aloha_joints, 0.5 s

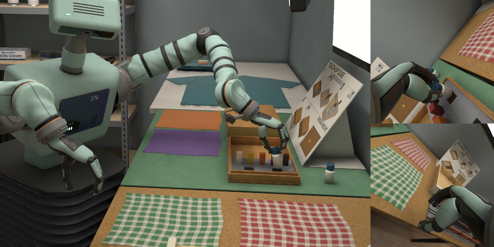R joints 36 114 -7 128 111 -60 49, 486 -300 142, 0 0 -100, 96 30 0, 44, tips 13 11 104, 20 67 105, 5 68 105. L joints -48 146 61 102 75 -69 118, 643 270 93, 22 9 -97, -90 -36 -24, 14, tips 13 -26 105, 21 -53 106, 6 -52 105. Torso joints 106. Base. Camera 1157 -868 553, -56 77 -30, 81 59 1
[-0.842, 2.554, 1.064, 1.776, 1.307, -1.210, 2.056, 0.17, 0.013, -0.026, 0.105, 0.021, -0.053, 0.106, 0.006, -0.052, 0.105, 0.632, 1.985, -0.121, 2.232, 1.932, -1.043, 0.852, 0.54, 0.013, 0.011, 0.104, 0.020, 0.067, 0.105, 0.005, 0.068, 0.105, 0.106, 0.000, 0.000, 0.000]

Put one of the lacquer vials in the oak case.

[-0.856, 2.544, 1.059, 1.781, 1.281, -1.181, 2.066, 0.00, 0.016, -0.037, 0.102, 0.019, -0.046, 0.104, 0.005, -0.047, 0.103, 0.631, 1.984, -0.120, 2.232, 1.931, -1.044, 0.853, 0.55, 0.013, 0.011, 0.104, 0.020, 0.067, 0.105, 0.005, 0.068, 0.105, 0.106, 0.000, 0.000, 0.000]
